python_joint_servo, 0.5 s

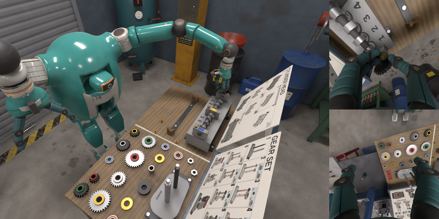R joints 126 85 -84 96 -62 107 131, 418 -319 1205, 0 0 -100, 0 100 0, 126, tips 0 -75 146, 12 74 147, -12 74 147. L joints 99 73 -98 55 -68 82 152, 555 491 976, 0 -2 -100, -88 47 -1, 16, tips 0 17 146, 12 -16 146, -12 -16 146. Torso joints 470. Base. Camera 901 -341 1629, -49 53 -70, 73 69 1
right.servo_j([2.192, 1.488, -1.459, 1.672, -1.082, 1.872, 2.281])
right.gripper.move(0.126)
right.move_thumb(0.000, -0.075, 0.146)
right.move_index(0.012, 0.074, 0.147)
right.move_middle(-0.012, 0.074, 0.147)
left.servo_j([1.728, 1.278, -1.702, 0.966, -1.179, 1.424, 2.645])
left.gripper.move(0.016)
left.move_thumb(0.000, 0.017, 0.146)
left.move_index(0.012, -0.016, 0.146)
left.move_middle(-0.012, -0.016, 0.146)
torso.move(0.470)
base.move(0.000, 0.000, 0.000)

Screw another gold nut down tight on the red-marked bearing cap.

left.servo_j([1.738, 1.279, -1.718, 0.978, -1.182, 1.418, 2.874])
left.gripper.move(0.001)
left.move_thumb(0.000, 0.008, 0.146)
left.move_index(0.012, -0.010, 0.146)
left.move_middle(-0.012, -0.007, 0.147)
